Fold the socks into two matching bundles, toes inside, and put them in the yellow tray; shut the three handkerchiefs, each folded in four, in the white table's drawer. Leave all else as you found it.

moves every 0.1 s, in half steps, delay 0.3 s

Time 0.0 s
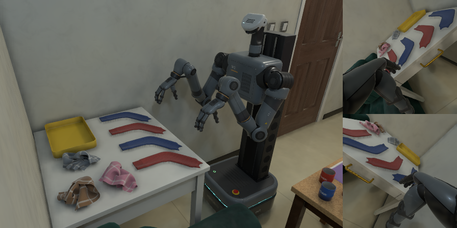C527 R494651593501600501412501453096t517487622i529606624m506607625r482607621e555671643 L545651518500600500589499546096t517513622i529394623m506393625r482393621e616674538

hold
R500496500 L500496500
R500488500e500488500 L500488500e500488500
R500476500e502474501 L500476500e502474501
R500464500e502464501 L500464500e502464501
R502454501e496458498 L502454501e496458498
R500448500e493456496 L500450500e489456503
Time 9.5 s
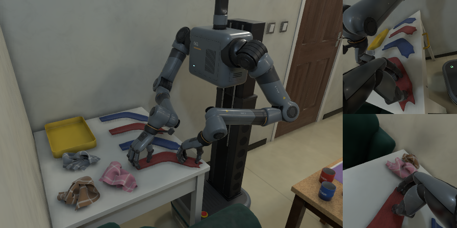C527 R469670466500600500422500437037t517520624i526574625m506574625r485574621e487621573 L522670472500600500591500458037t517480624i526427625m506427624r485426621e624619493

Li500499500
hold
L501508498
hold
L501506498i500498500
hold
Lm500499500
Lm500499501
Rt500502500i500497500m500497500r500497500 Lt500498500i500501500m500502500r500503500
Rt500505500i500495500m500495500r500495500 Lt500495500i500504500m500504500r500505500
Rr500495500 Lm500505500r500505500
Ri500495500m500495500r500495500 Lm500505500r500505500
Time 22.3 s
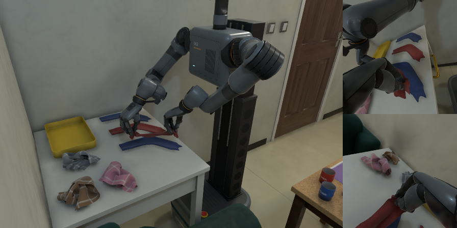C527 R453648495500600500422500437000t516536623i524549625m506549625r487548620e474617599 L503648501501600500591499458000t516458624i524446625m506446626r487452621e566547429

hold
L503500499
hold
hold
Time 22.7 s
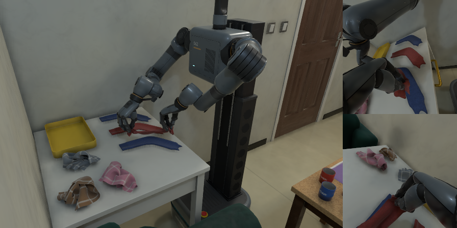C527 R449649502500600500422500437000t516536623i524549625m506549625r487548620e474616607 L499648508500600500591500458000t516458624i524446625m506446626r487452621e555550431

hold
L500500500
hold
hold
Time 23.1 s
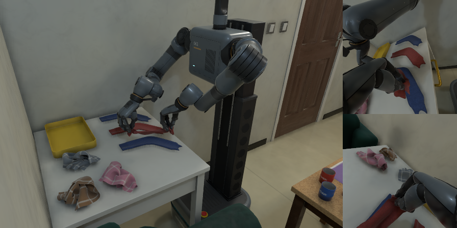C527 R450649502500600500422500437000t516536623i524549625m506549625r487548620e474616607 L499648508500600500591500458000t516458624i524446625m506446626r487452621e555550430

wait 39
Re512512496
Re538534488
R500500500e562546479
Re571546473
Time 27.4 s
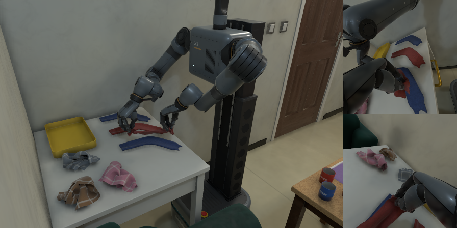C527 R450649502500600500422500437000t516536623i524549625m506549625r487548620e475617606 L499648508500600500591500458000t516458624i524446625m506446626r487452621e555550430

R500500500e574542468
Re576538464
Re576532460
Re576526457
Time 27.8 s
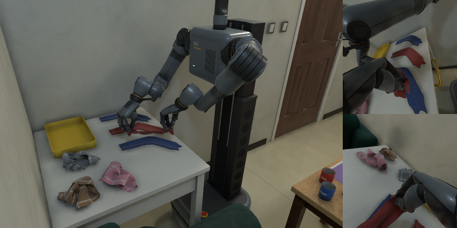C527 R450649502501600500422500437000t516536623i524549625m506550625r487548620e486624603 L499648508500600500591500458000t516458624i524446625m506446626r487452621e555550430

R500500500e564516462
Re534506479
hold
hold
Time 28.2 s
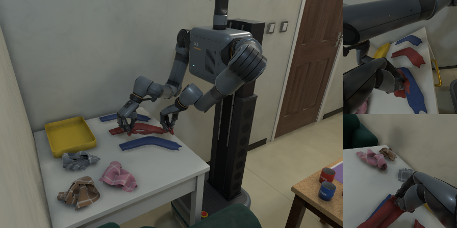C527 R450649501501600500422500437000t516536623i524549625m506550625r487548620e505632592 L499648508500600500591500458000t516458624i524446625m506446626r487452621e555550430

hold
hold
hold
hold
